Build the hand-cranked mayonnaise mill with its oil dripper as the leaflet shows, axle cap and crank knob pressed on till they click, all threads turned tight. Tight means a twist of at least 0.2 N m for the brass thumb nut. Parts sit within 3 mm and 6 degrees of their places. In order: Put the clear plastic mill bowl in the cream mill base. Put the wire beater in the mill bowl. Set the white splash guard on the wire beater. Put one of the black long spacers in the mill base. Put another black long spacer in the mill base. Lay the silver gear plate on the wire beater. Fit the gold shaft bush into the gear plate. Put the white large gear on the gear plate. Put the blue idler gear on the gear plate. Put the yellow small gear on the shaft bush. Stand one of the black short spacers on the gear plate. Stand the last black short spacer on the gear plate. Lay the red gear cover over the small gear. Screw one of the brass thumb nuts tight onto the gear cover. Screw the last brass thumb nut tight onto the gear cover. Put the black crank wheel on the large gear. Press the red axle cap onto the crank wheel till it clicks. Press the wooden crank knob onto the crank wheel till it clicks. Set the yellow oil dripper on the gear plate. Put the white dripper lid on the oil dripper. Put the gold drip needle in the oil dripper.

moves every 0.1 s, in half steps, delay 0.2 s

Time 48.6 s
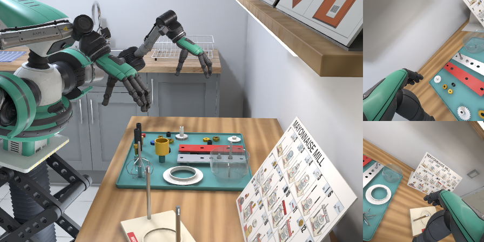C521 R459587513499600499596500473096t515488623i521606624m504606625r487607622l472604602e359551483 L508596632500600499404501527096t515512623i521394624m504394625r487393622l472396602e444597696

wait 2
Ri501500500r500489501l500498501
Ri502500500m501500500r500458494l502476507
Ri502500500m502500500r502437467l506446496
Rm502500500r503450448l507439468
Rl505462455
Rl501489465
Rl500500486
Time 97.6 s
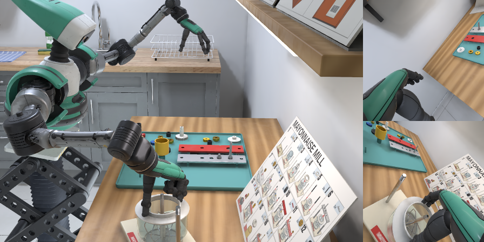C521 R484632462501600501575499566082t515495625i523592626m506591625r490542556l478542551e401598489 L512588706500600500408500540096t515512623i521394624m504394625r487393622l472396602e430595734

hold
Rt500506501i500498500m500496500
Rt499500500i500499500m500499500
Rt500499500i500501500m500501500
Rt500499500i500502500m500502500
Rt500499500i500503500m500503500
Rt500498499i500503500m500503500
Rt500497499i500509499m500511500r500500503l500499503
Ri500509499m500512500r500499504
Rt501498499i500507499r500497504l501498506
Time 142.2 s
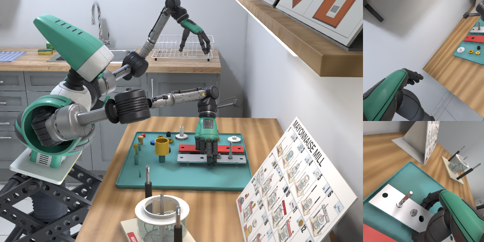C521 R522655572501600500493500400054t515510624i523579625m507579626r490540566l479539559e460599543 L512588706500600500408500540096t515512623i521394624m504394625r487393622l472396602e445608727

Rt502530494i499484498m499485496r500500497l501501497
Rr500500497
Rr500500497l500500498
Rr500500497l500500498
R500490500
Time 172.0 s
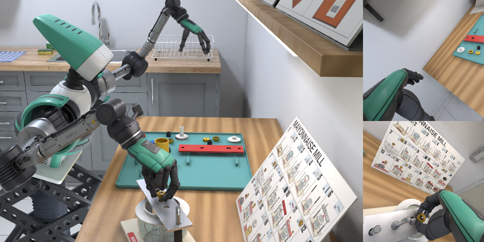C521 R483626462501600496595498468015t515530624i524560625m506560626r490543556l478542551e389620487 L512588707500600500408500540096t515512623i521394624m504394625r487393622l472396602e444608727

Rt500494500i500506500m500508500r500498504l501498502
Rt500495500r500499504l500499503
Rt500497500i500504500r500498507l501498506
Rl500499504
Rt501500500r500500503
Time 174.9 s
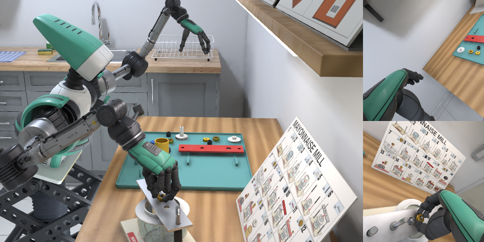C521 R484626462500600499595500468013t515532624i524560625m506560625r490541565l479539558e390620487 L512588706500600500408500540096t515512623i521394624m504394625r487393622l472396602e444608727

Rl500500498
Rr500500497l500500498
hold
Rm500496499r500501497l500501498
R500500497
hold
R500502497r500501498l500501499
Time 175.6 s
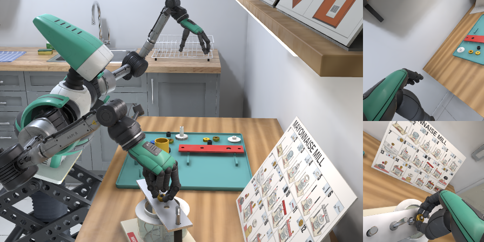C521 R484626462500600499595500468013t515532624i523560625m506559625r490541559l479540553e390620487 L512588707500600500408500540096t515512623i521394624m504394625r487393622l472396602e444608727

hold
hold
R500502500
hold
R500502500
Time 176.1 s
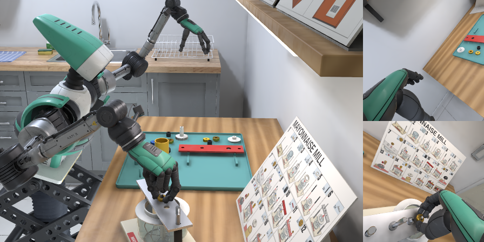C521 R484626461500600499595500468013t515532624i523560625m506559625r490542557l478541552e390620487 L512588707500600500408500540096t515512623i521394624m504394625r487393622l472396602e444608727

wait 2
R500502500t500508498i500496499m500495498r500501499l500500499
R499504501t500509498
Rt500510497
Rm500494497
R499504499501500501500i499495498
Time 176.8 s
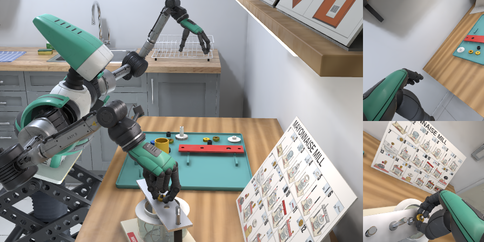C521 R484626461500600499595499468012t515532624i524560625m506559625r490543556l478541551e390620487 L511588707500600500408500540096t515512623i521394624m504394625r487393622l472396602e444608727

hold
hold
Rt501507498i499497499m500496498
Rt500502500i500499500m500499500
Rt500499500i500501500m500501500
Rt500498500i500501500m500501500
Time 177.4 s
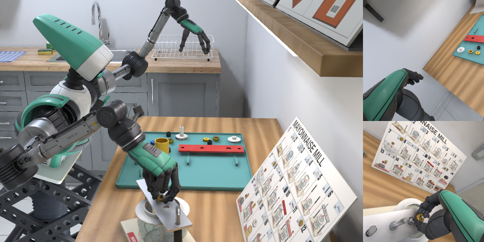C521 R484626461500600500595500468012t515533624i524560625m506559625r490543556l478541551e390620487 L512588707500600500408500540096t515512623i521394624m504394625r487393622l472396602e444608727

Rt500498500i500502500m500502500
Rt500497500i500502500m500502500
Rt500493500i500506500m500507500r500499501l500499501
Rt500491501i499508500m500508500r500497503
R500502500t500491501i499508500m500508500r500498506l501498505
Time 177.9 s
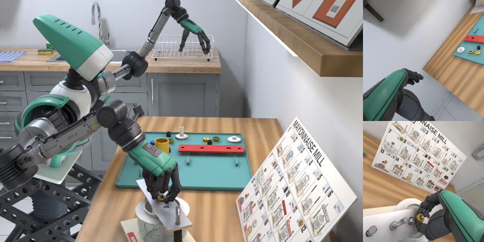C521 R484626461500600500595500469016t515531624i524562625m506562625r490543556l478541551e390620487 L511588707500600500408500540096t515512623i521394624m504394625r487393622l472396602e444608727

Rt500493501m500506500l501499504
Rt500494501i500503501m500501501r500500503
Rt500498501m500498501r500500505l500500505
Rt501505500i500499500m500498500
Rt501516497i499494499m500494498r500500501l501500501
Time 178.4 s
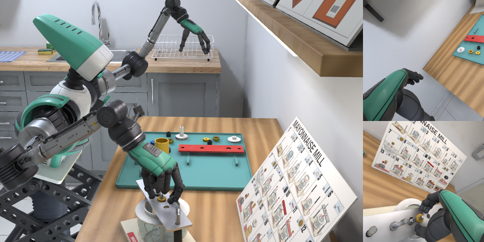C521 R484626461500600500595500469032t515524624i523571625m506572625r490540562l478539555e390620487 L512588707500600500408500540096t515512623i521394624m504394625r487393622l472396602e444608727

Rt502523494i499489498m499491497r500500497l501500497
Rt501515496i499492499m500493498
Rt499488502i501503501m500504501r500500502l500500502
Rt499482503i501506501r500500502l500500502
R501502499t499480504m500506502r500500502
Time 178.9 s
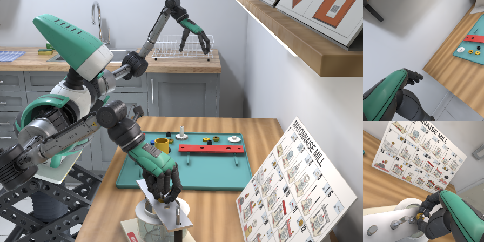C521 R483626461500600500595500468010t516539621i523564624m506563623r490540563l479539557e390620487 L511588707500600500408500540096t515512623i521394624m504394625r487393622l472396602e444608727

R499492499t500489502m500502501r500500501l500500501
R499484499
R500484500t501500500
Rt500505499i500499500
hold
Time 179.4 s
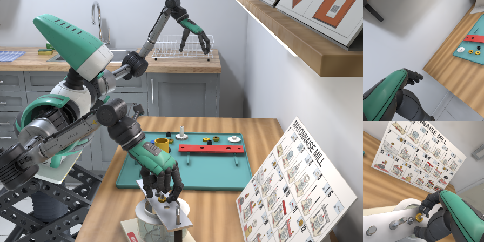C521 R483625461500600500595500468036t515519625i524570625m506569625r490540566l479539559e391619487 L512588706500600500408500540096t515512623i521394624m504394625r487393622l472396602e444608727

Rt500504499
Rt500502500
hold
R500490506t500504500i500497500m500496500
R501474513t500507499i500496500m500496499
R501452526t500502500i500498500m500498500
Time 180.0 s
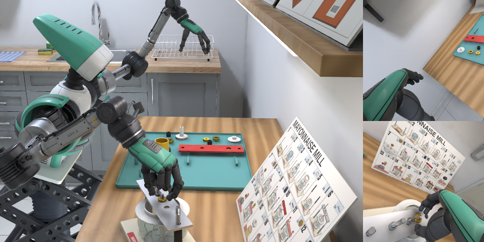C521 R484624461500600500595500469030t515524624i524569625m506569625r490540566l479539559e391619487 L512588706500600500408500540096t515512623i521394624m504394625r487393622l472396602e444608727

R504430537t500506499i500497499m500497499
R504428555t500499500i501500500m500500501
R507444577i500501500
R508472595
R508500605500498500500
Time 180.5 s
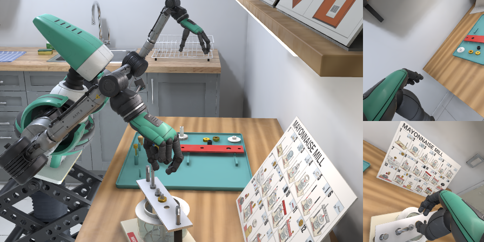C521 R484610471500600500595500468020t515530624i524565625m506565625r490540566l479539559e397616487 L512588706500600500408500540096t515512623i521394624m504394625r487393622l472396602e444608727

R510520610m500500499
R508528611
R510526612
R510526612503498500500
R510524612e522486504
